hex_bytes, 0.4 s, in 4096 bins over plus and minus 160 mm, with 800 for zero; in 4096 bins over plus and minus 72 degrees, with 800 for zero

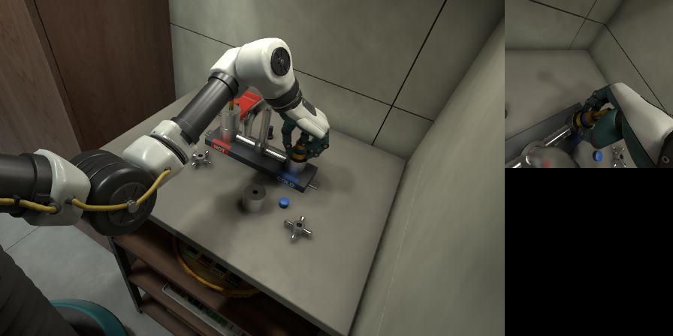R 150 423 497, 0 100 1, 100 0 3, 25, tips 15 26 124, 24 67 125, 5 66 125, -10 40 58, -21 40 53. Base. Camera 500, 8 70 71, 99 -11 0

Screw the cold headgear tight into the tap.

8108087FB7FB80BAE1DF67ED6D885A8188AA82E8018B68418117F08137F97F380C800800800
